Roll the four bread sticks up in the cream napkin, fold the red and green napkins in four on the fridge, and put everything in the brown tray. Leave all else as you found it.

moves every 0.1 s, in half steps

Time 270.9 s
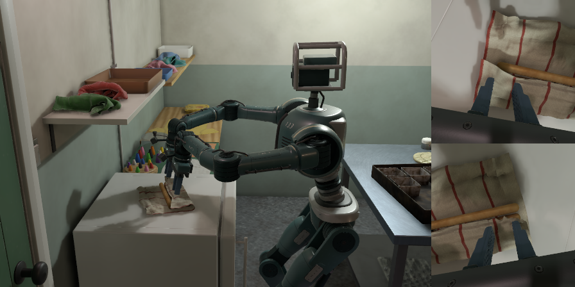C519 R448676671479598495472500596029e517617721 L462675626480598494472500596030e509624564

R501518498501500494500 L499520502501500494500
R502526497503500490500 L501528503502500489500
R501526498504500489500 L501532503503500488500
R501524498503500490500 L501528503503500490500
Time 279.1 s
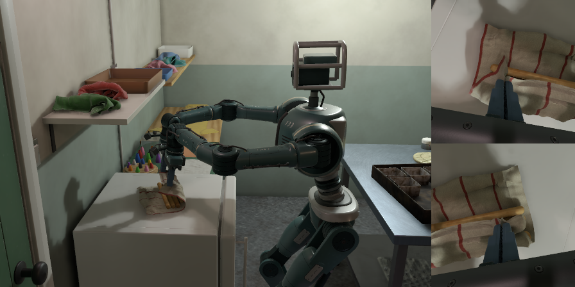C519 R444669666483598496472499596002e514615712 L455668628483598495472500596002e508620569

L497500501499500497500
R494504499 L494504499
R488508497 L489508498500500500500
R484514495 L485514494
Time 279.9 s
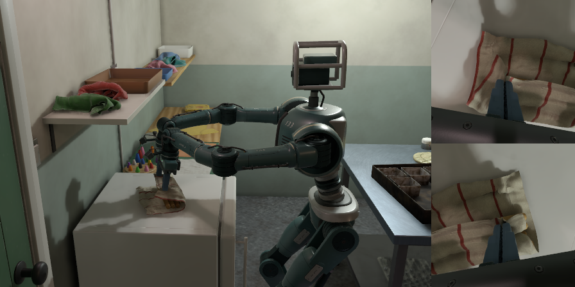C519 R439674665483598496472499596002e513618705 L450673627484599495472500596002e508623572

R486522496 L486522496
R486522496499500502500 L488522497499500502500
R487524495 L488522497
R489524496499500502500 L489524496499500502500
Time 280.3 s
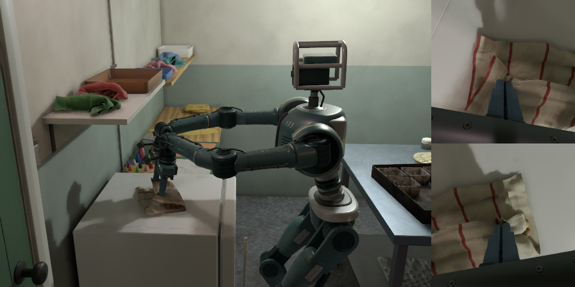C519 R436678664482598495472499596002e513621700 L447678626483598495472500596002e508625573

R492524498 L491524495
R493518500501500503500 L494520499501500503500
R494514499 L496514500
L498508499
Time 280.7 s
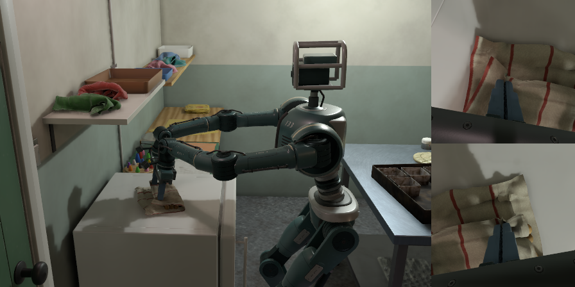C519 R435683664481598496472499596002e513623697 L446682625482598495472500596002e508627574

hold
hold
hold
hold
R501502503498500499510 L501500498500500500510
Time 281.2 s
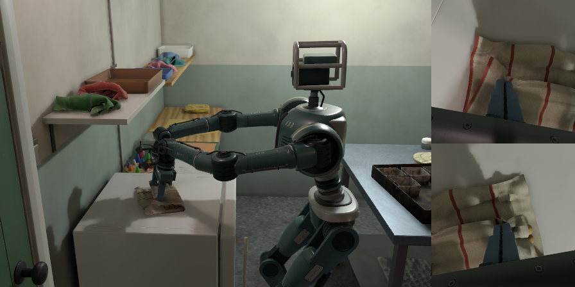C519 R435683663481598496472499596002e513623697 L446682625482598495472500596002e508627574

R500502504498500499511 L502500497500500500511
R499502506500500500500 L503502495e500496493
R499502506500500500509e499494506 L504502493500500500509e500494493
R499500509 L502500492
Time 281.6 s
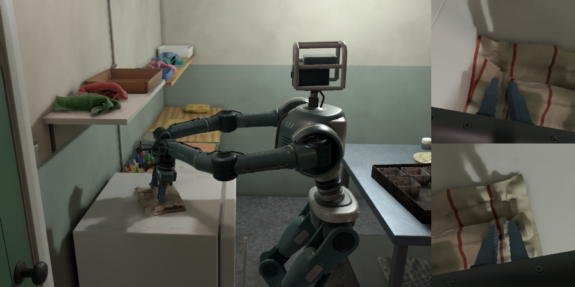C519 R434683665481598495472500596021e513623698 L446683624482598495472500596021e508627572

R499498509501500503509 L504500493499500502509
R500498507 L504500493
R499496506498500503500 L502498492498500503500
R495486501497500510500 L497486494498500508500
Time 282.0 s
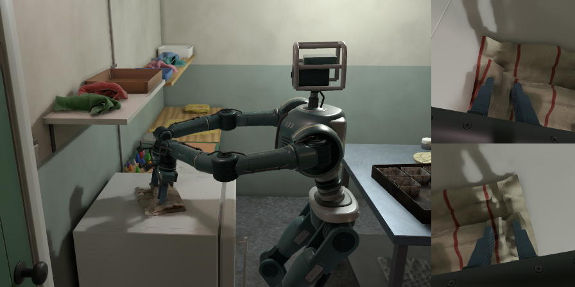C519 R434683666479598495472499596030e513622701 L447682623480598494472500596030e508626570

R489478498494500518500 L491476495496500514500
R483480497493500524500 L485478494494500518500
R476488493492500525500 L478486490493500519500
R466492487491500527500 L470492487495500520500
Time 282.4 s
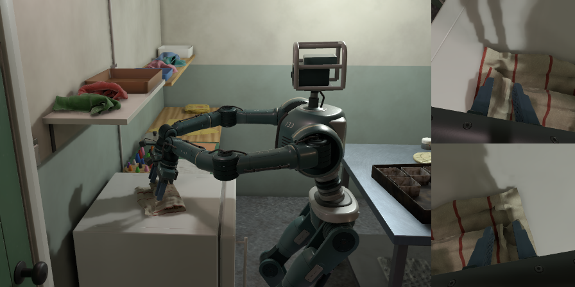C519 R431679666464593491472499596030e514621709 L444678621468594490472500596030e509624568

R461494484491500527500 L467494485495500520500
R462496485494500522500 L470496487495500516500
R471498490495500516500 L478498490496500511500
R485498494 L487500495
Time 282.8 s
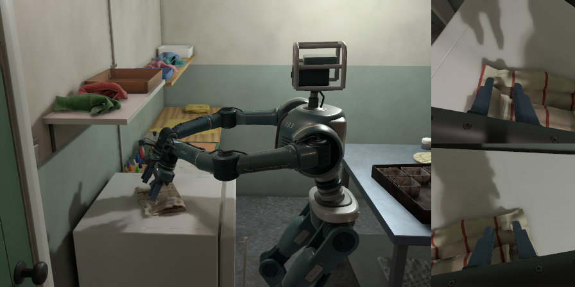C519 R423678663450585486472499596030e514623709 L438677618457590487472500596030e509624567

R496500500 L497500498
hold
hold
R491510499499500502500 L492510498
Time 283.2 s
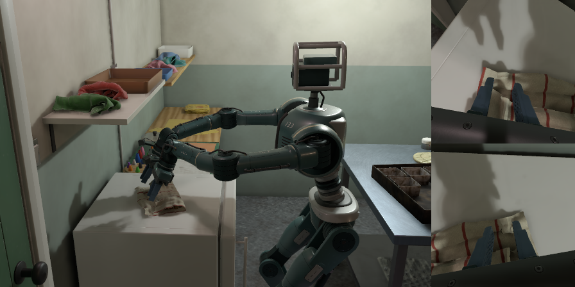C519 R422678663449585486473499596030e514623709 L438677618457589487472500596030e509624567

R481518501498500503500 L484522495
R475528499500500504500 L479532492
R473532498499500506500 L477534491
R479528497499500506500 L481530493
